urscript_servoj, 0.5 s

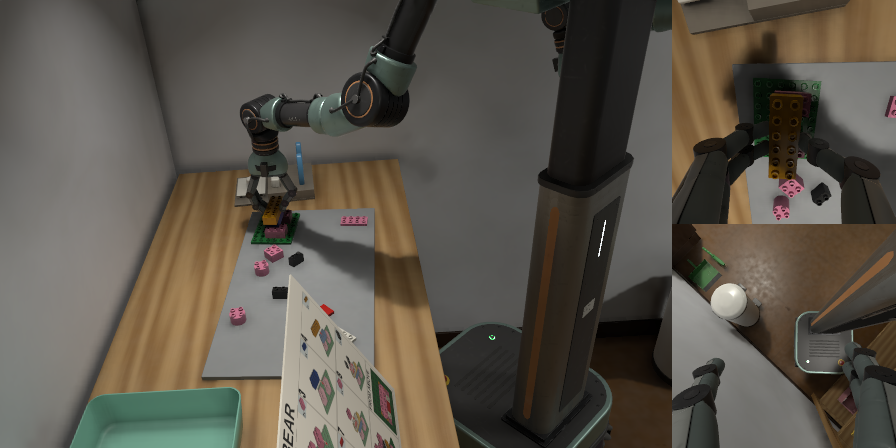R joints -58 4 140 0 -102 -91, 41 -259 203, -34 -5 -94, -7 100 -3, 126, tips 0 -75 146, 12 74 147, -12 74 147. L joints 6 21 71 21 -77 34, 433 399 75, 2 1 -100, -76 -65 -2, 25, tips 0 22 144, 12 -21 146, -12 -21 146. Torso joints 903. Base. Camera -647 1112 839, 65 -54 -54, -67 -74 -7
servoj([-1.0058, 0.0667, 2.4431, -0.0019, -1.7855, -1.5859]) # right
rq_move(0) # right
set_thumb([0.000, -0.075, 0.146]) # right
set_index([0.012, 0.074, 0.147]) # right
set_middle([-0.012, 0.074, 0.147]) # right
servoj([0.1125, 0.3660, 1.2317, 0.3705, -1.3516, 0.5913]) # left
rq_move(204) # left
set_thumb([0.000, 0.022, 0.144]) # left
set_index([0.012, -0.021, 0.146]) # left
set_middle([-0.012, -0.021, 0.146]) # left
set_torso([0.903])
set_base([0.000, 0.000, 0.0000])

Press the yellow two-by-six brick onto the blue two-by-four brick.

servoj([-1.0015, 0.0592, 2.4481, -0.0083, -1.7963, -1.5919]) # right
servoj([0.1192, 0.3588, 1.2109, 0.3667, -1.3520, 0.5863]) # left
rq_move(234) # left
set_thumb([0.000, -0.003, 0.134]) # left
set_index([0.012, 0.000, 0.139]) # left
set_middle([-0.012, -0.001, 0.139]) # left
set_torso([0.901])
set_base([0.000, 0.000, -0.0003])
